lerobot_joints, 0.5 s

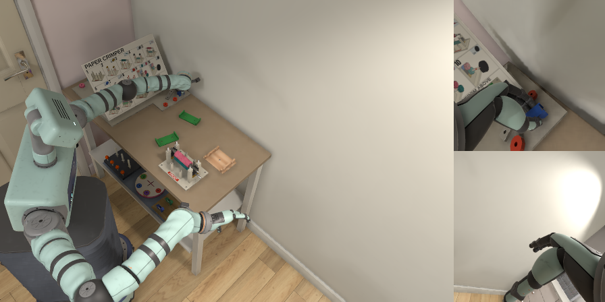R joints 107 81 -83 105 -140 50 -130, 648 -238 313, 47 7 -88, 87 13 48, 81, tips 13 -10 103, 18 89 104, 3 90 105. L joints 62 66 -52 35 76 -95 142, 521 696 26, 17 10 -98, 53 -85 0, 17, tips 13 -25 105, 20 -55 105, 6 -55 105. Torso joints 195. Base. Camera 466 -763 1363, 15 61 -78, 99 -12 9
{"right_j1.pos": 106.8, "right_j2.pos": 80.8, "right_j3.pos": -83.4, "right_j4.pos": 104.8, "right_j5.pos": -139.6, "right_j6.pos": 50.5, "right_j7.pos": -130.4, "right_grip.pos": 100, "right_thumb_x.pos": 12.6, "right_thumb_y.pos": -10.4, "right_thumb_z.pos": 103.3, "right_index_x.pos": 17.8, "right_index_y.pos": 89.0, "right_index_z.pos": 104.3, "right_middle_x.pos": 3.4, "right_middle_y.pos": 89.6, "right_middle_z.pos": 105.3, "left_j1.pos": 61.6, "left_j2.pos": 65.7, "left_j3.pos": -52.4, "left_j4.pos": 34.5, "left_j5.pos": 76.5, "left_j6.pos": -95.1, "left_j7.pos": 142.0, "left_grip.pos": 22, "left_thumb_x.pos": 12.8, "left_thumb_y.pos": -24.8, "left_thumb_z.pos": 104.9, "left_index_x.pos": 19.8, "left_index_y.pos": -55.1, "left_index_z.pos": 105.2, "left_middle_x.pos": 5.6, "left_middle_y.pos": -54.7, "left_middle_z.pos": 105.5, "t1.pos": 195.3, "forward.pos": 0.0, "left.pos": 0.0, "turn_left.pos": 0.0}

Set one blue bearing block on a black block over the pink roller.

{"right_j1.pos": 106.8, "right_j2.pos": 80.8, "right_j3.pos": -83.5, "right_j4.pos": 104.8, "right_j5.pos": -139.6, "right_j6.pos": 50.5, "right_j7.pos": -130.4, "right_grip.pos": 100, "right_thumb_x.pos": 12.6, "right_thumb_y.pos": -10.3, "right_thumb_z.pos": 103.3, "right_index_x.pos": 17.8, "right_index_y.pos": 89.0, "right_index_z.pos": 104.3, "right_middle_x.pos": 3.4, "right_middle_y.pos": 89.6, "right_middle_z.pos": 105.3, "left_j1.pos": 61.6, "left_j2.pos": 65.7, "left_j3.pos": -52.4, "left_j4.pos": 34.5, "left_j5.pos": 76.5, "left_j6.pos": -95.1, "left_j7.pos": 142.0, "left_grip.pos": 0, "left_thumb_x.pos": 13.8, "left_thumb_y.pos": -40.1, "left_thumb_z.pos": 99.7, "left_index_x.pos": 18.9, "left_index_y.pos": -49.1, "left_index_z.pos": 103.3, "left_middle_x.pos": 5.5, "left_middle_y.pos": -47.4, "left_middle_z.pos": 102.4, "t1.pos": 195.3, "forward.pos": 0.0, "left.pos": 0.2, "turn_left.pos": 0.0}
